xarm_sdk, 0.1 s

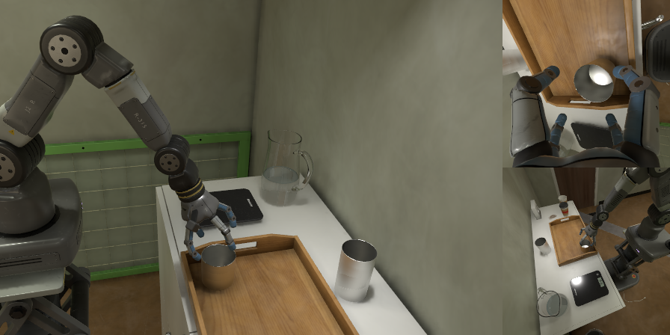R 422 -118 131, 39 -11 -92, -42 86 -28, 99, tips 0 -56 123, 57 0 123, 0 56 124, -56 0 124. Camera 220 -909 770, 29 83 -48, 95 -29 7
arm.set_servo_cartesian([422.2, -118.0, 131.3, -163.0, 16.7, -149.0])
arm.set_gripper_position(667)
arm.move_thumb(0.0, -56.5, 123.4)
arm.move_index(56.6, 0.0, 123.4)
arm.move_middle(0.0, 55.9, 123.5)
arm.move_ring(-55.9, 0.0, 123.5)

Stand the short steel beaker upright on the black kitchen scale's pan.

arm.set_servo_cartesian([425.6, -118.5, 103.5, -162.8, 16.6, -148.9])
arm.set_gripper_position(671)
arm.move_thumb(0.0, -57.3, 123.0)
arm.move_index(56.3, 0.0, 123.5)
arm.move_middle(0.0, 56.3, 123.5)
arm.move_ring(-56.3, 0.0, 123.5)
